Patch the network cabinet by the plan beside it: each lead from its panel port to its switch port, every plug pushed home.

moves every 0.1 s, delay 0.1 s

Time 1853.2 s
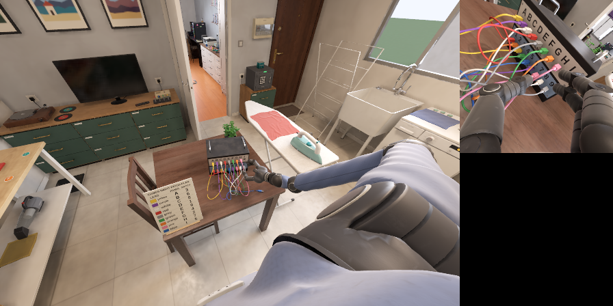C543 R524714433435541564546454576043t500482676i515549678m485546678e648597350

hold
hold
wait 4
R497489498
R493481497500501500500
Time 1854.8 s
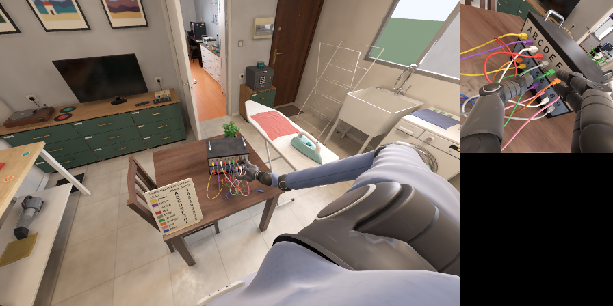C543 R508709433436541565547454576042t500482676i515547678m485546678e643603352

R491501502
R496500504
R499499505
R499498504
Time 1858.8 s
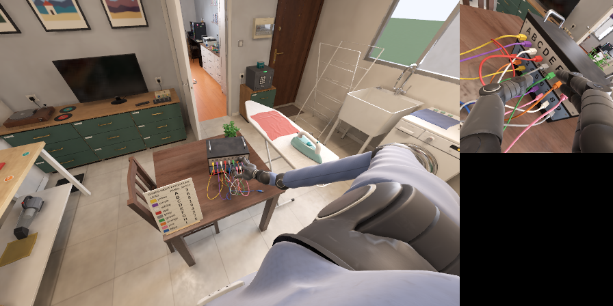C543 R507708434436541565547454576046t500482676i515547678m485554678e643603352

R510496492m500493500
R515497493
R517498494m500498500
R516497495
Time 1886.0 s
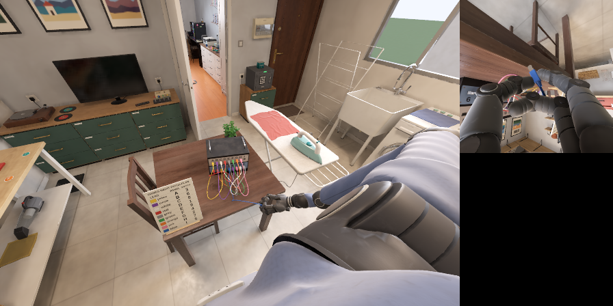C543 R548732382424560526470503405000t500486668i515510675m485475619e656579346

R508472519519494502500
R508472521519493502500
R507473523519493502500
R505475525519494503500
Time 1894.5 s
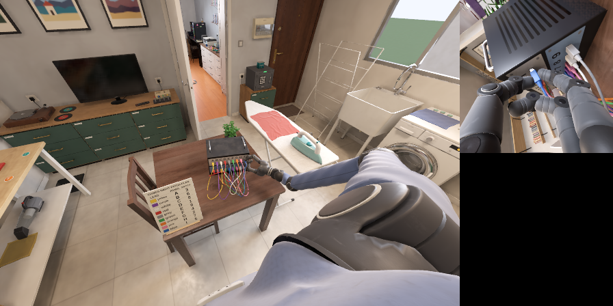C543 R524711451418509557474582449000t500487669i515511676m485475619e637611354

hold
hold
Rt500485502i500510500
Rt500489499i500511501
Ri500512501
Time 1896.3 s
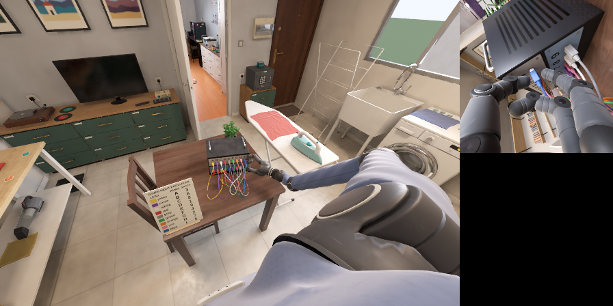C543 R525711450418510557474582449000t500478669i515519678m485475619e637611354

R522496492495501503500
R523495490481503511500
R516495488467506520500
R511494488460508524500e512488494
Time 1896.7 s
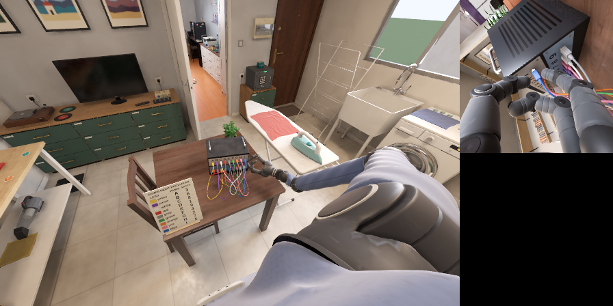C543 R533710448419512558464567435000t500478669i515519678m485475619e642606351

R508495487459509525500e511487495
R507495486460510525500e510487495
R506495484460510526500
R505494484460511526500
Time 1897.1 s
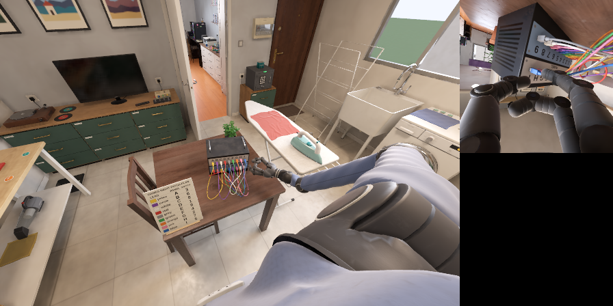C543 R536709442422518560440503420000t500478669i515519678m485475619e647599349

R504495484461512526500
R503494484461513526500
R503495484461513526500
R502495484462514527500
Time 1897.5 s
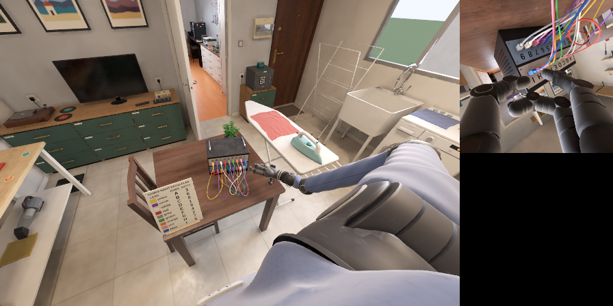C543 R538707436425524561439439450000t500478669i515519678m485475619e652594347

R501496484462515527500
R497501487463516527500
R494503492464516527500e500499501
R490506497463517527500
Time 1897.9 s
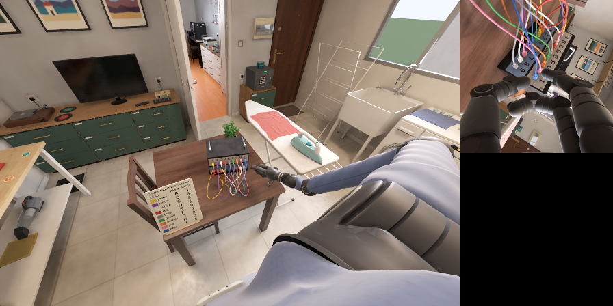C543 R538708431428530563466406506000t500478669i515519678m485475619e653591346

R489506504464518527500
R489507505464519527500
R489507505464520527500
R489506505465520527500
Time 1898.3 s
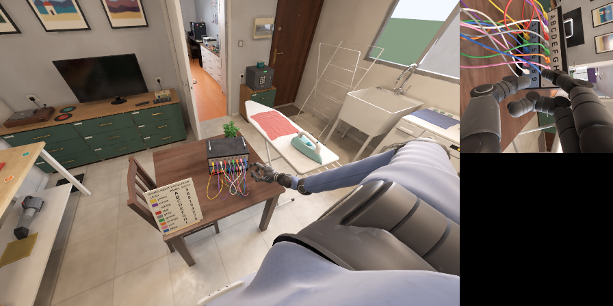C543 R534711433432537564511420558000t500478669i515519678m485475619e652594346

R490505505469519525500
R494503503480513516500
R497500500492505506500
hold
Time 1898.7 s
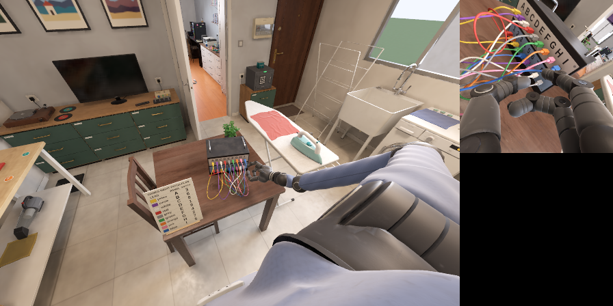C543 R531714435435541564546454576000t500478669i515519678m485475619e651597345

hold
hold
Rt500493501i500511500m500502509
Rm500507513
Ri500512500m500507513
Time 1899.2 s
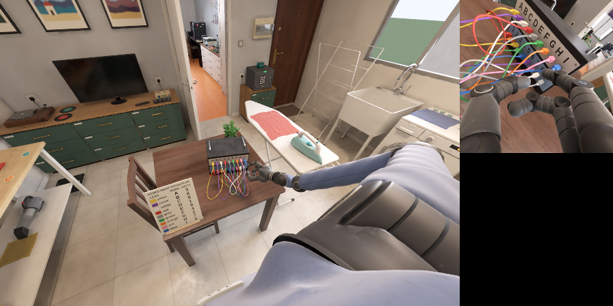C543 R531714435435541564546454576002t500475669i515523678m485475623e651596345

Ri500513500m500508512
Ri500513500m500509512
Ri500514500m500510512
Ri500510500m500511512
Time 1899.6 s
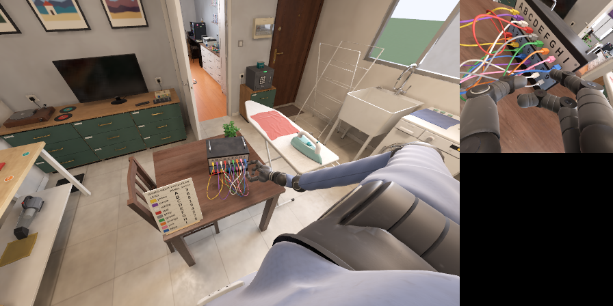C543 R531714435435541564546454576018t500471670i515538678m485485639e651596345

Rm500511511
Rt500500499m500512510
Rt500501499m500513510
Rt500501499m500514510
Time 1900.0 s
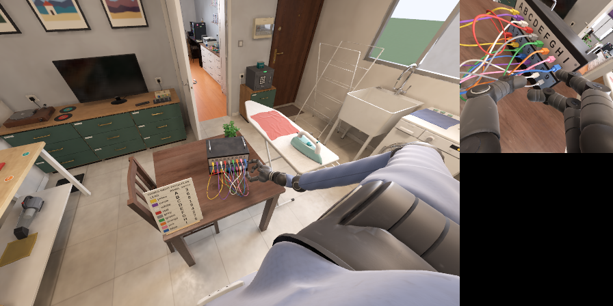C543 R531714435435541564546454576029t500471669i515546678m485499653e651596345

Rt500501499m500514509
Rt500490500m500493502
Rt500501499m500509506
Rt500502499m500516507
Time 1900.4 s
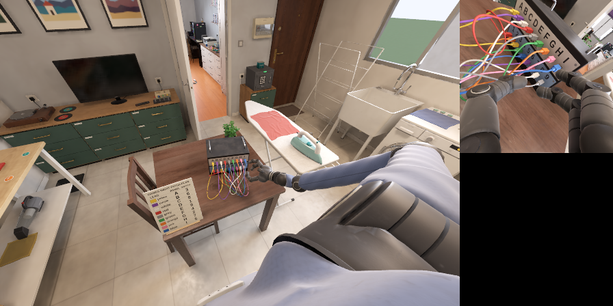C543 R531714435435541564546454576036t500467669i515546678m485507662e651596345

Rt500502502m500516507
Rt500492507m500517506
Rt500492507m500515505
Rt500492505m500514504
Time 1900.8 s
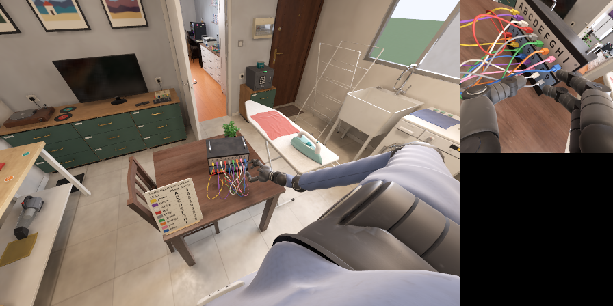C543 R531714435435541564546454576048t500465673i515546678m485526670e651596345

Rm500511504
Rm500508503
Rm500506503
Rm500506503
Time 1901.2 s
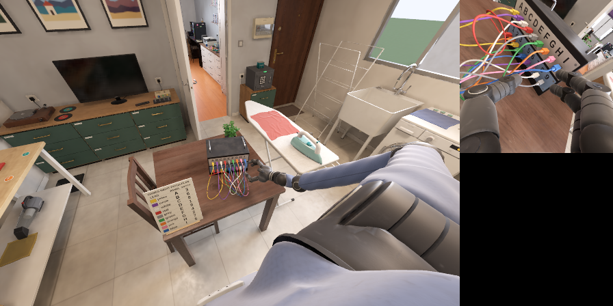C543 R531714435435541564546454576061t500460676i515546678m485541676e651596345

Rm500506502
hold
Rt500511500m500502501
Rt500514501
Rt500514501
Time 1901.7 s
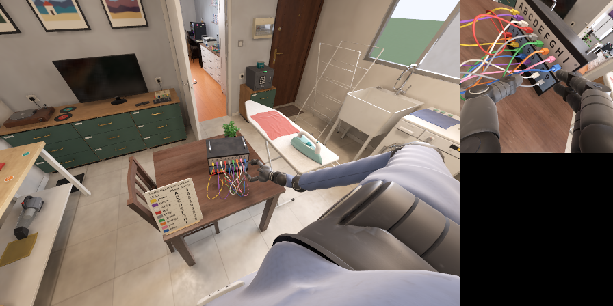C543 R531714435435541564546454576056t500468677i515546678m485547678e651596345

Rt500514500
hold
hold
hold
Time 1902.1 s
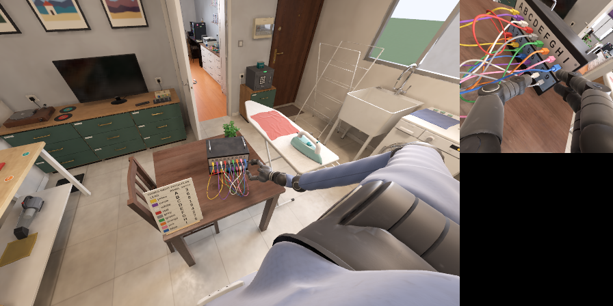C543 R531714435435541564546454576042t500482677i515546678m485547678e651596345

hold
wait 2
R489497503500501500500
R479496505
R479499503500501500500
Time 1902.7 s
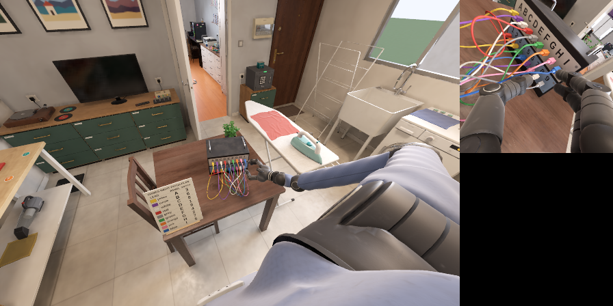C543 R526713436435541564546454576042t500482677i515546678m485547678e650599346

R487503499
R490505497
R491505497
R494503500
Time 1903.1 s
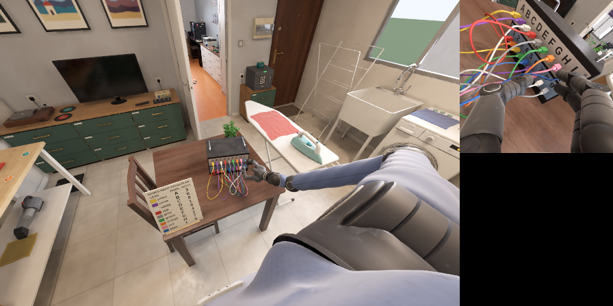C543 R522716436436541565547454576041t500483677i515546678m485547678e648604346

R497500503
R499498504e497501503
R499498504e497500504
R500498504
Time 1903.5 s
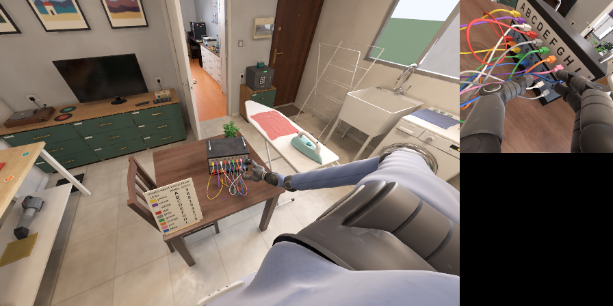C543 R521716438436541564547454576041t500482677i515546678m485547678e647604347

R500497503
R500497504i500504500
R500497505i500506500m500503500
R499497505i500510500m500505500
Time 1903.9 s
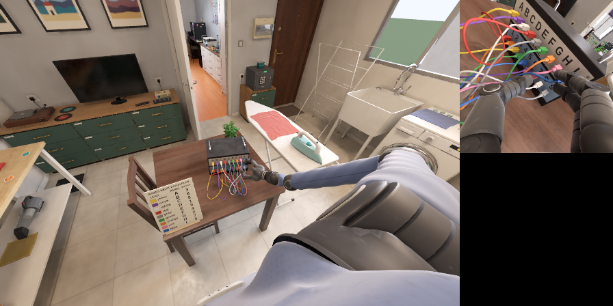C543 R521716439436541565547454576039t500482677i515542678m485544678e647604347

R499497506i500514500m500509500
R499498506i500518501m500512501
R500498507i500519501m500515501
R500498508
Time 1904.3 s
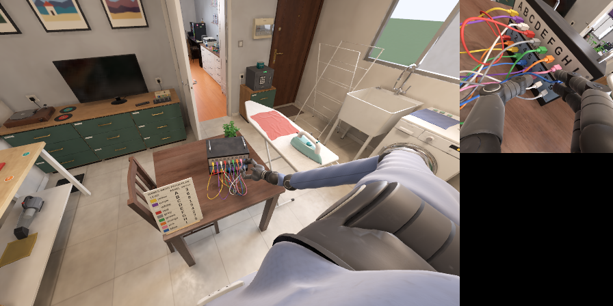C543 R521716440436541565547454575040t500482677i515543677m485545678e647605348

R500497508
R499496508i500507502m500496500
R499496508
R497496507i500510502m500491500
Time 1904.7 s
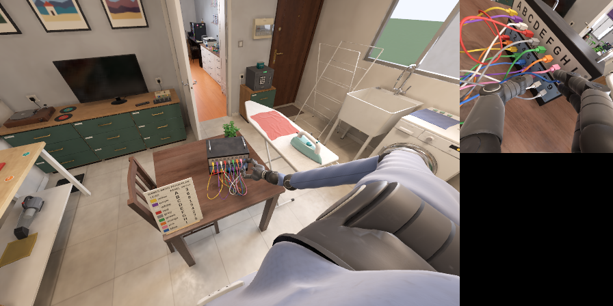C543 R522716441436541565547454575039t500482677i515538676m485550678e646604348

Ri500516502m500497500
R495499504i500519502
R495500504m500498500
R496501504i500519501m500497499
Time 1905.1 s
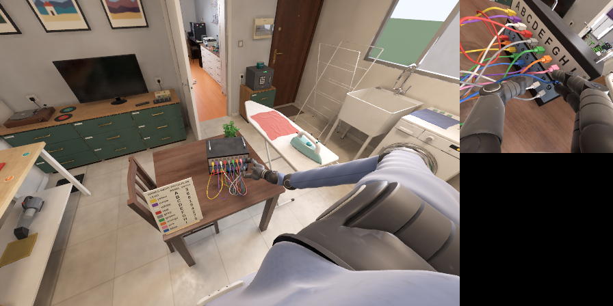C543 R521716441436541565547454575039t500482677i515538676m485548678e646605348

R498501505i500519501m500495499
R499500505499499500500i500519501m500493499
R499499505i500519501m500491499
R498498505m500490500
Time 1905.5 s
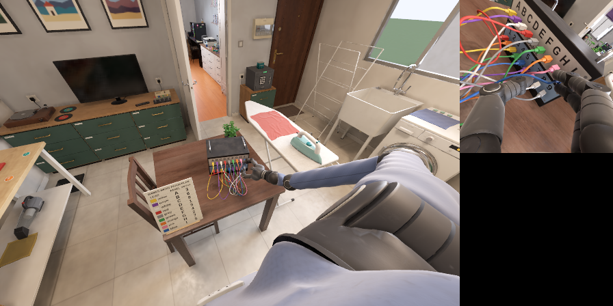C543 R521716441436540565547453575039t500482677i515539675m485548678e646605348

hold
hold
R498498496i500507503m500500501
R501497489
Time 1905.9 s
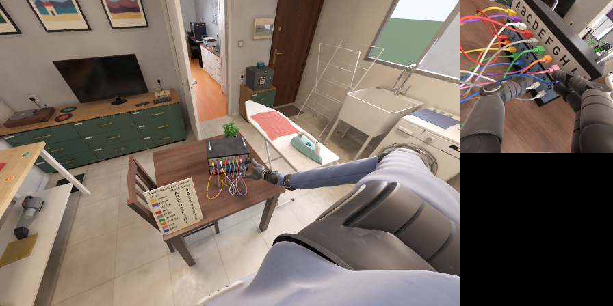C543 R521716440436541565547453575039t500482677i515541675m485547678e646605347

R508492489i500506503
R516486492i500505502
R521490492i500502501
R520498490i500499500m500500499
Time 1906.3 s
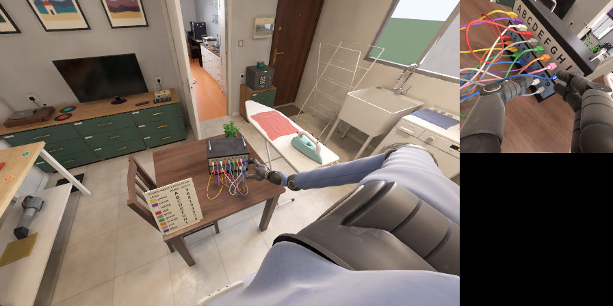C543 R527713436436541565547454576043t500482677i515549679m485547679e650598346

R514501493
R506501496
hold
R499499499
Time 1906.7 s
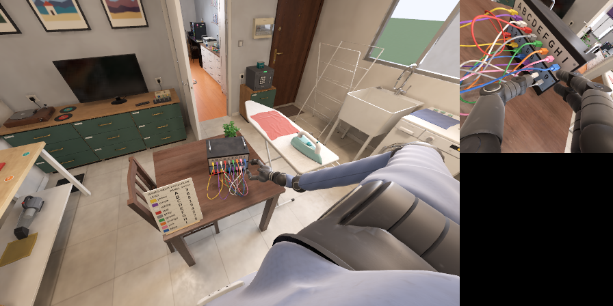C543 R531714435436541565547454576042t500482677i515547678m485546678e651597345

hold
hold
R492498501
R484499504
R484501503
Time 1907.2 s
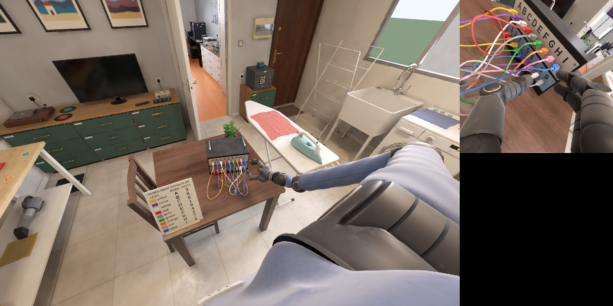C543 R529714436436541565547454576042t500482677i515547678m485547678e650599346

R489501499
R491501497
R490501497
R490502497
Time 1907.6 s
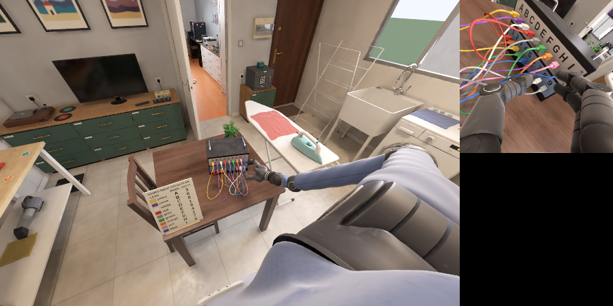C543 R524715436436541565547454576042t500482677i515547678m485547678e649602346

R491502497
R494501500
R497499502
R499498503
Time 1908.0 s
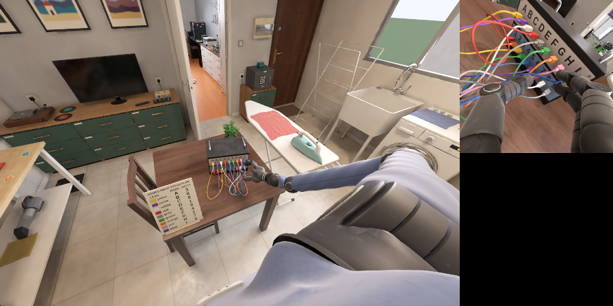C543 R521716436436541565547454576041t500483677i515547678m485547678e648605346

R499498503
R499498503
R500498503
R501498502
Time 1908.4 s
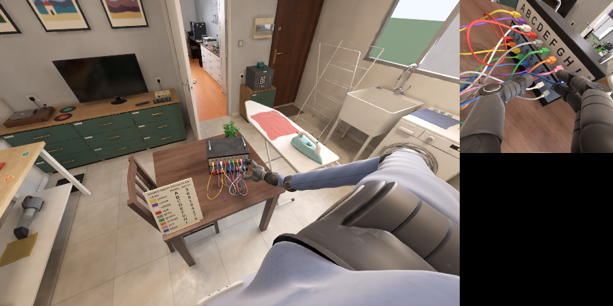C543 R521716438436541565547454576042t500482677i515547678m485546678e647605346

R502498501m500501501
R502497501m500502501
R502497502m500504502
R502498502m500507502
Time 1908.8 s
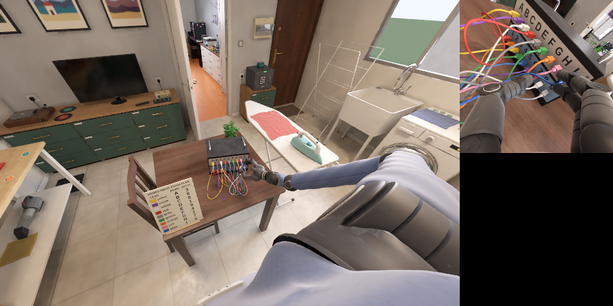C543 R521716438436541565547454576041t500482677i515547678m485544678e647604346

R501498503m500510502e498498504
R500498504m500514501
R499498505m500517499
R499498505m500516499
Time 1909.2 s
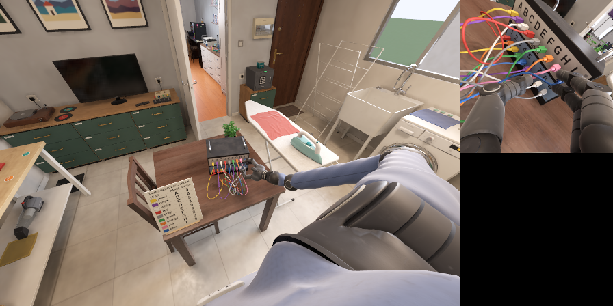C543 R522716439436541565547454576040t500482677i515547678m485543679e647604348

R499497506
R498497506m500519500
R498498506
R498498507
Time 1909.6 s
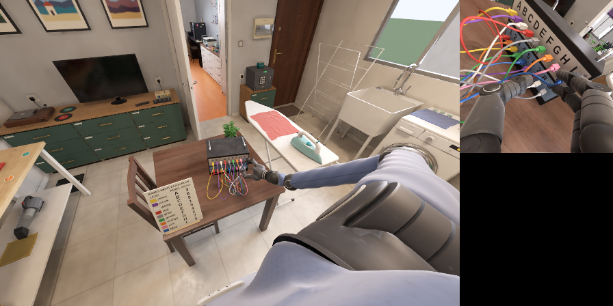C543 R522716440436541565547454575040t500482677i515547678m485542677e647604348

R498497507
R498497507m500519501
hold
Rm500519501
R498497506
Rm500519501
hold
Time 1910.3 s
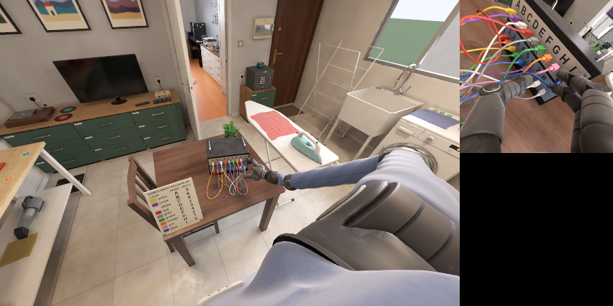C543 R522716440437541565547454575039t500482677i515547678m485541676e647604348

hold
R498496504m500519501
R497495503
R497495503
R496495503
Rm500516501
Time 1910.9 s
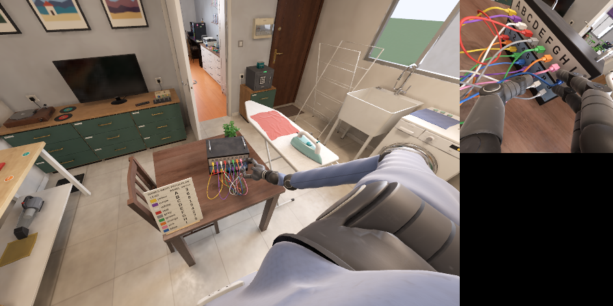C543 R522716440437541565548454575040t500482677i515547678m485543676e647604348

R496496504m500514501
R497497505i500499500m500512502
Rm500511502
R498496505m500509502
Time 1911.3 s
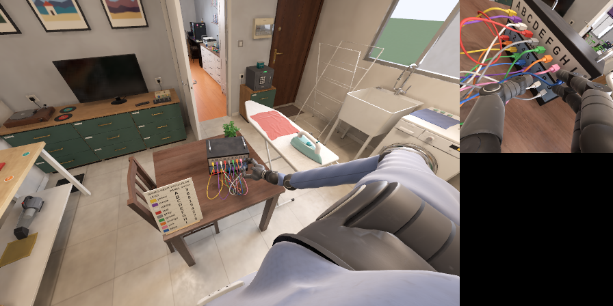C543 R521716440437541565548454575040t500482677i515546678m485542675e647604348

hold
R497496504
R496496504i500501500m500506503
Ri500502500
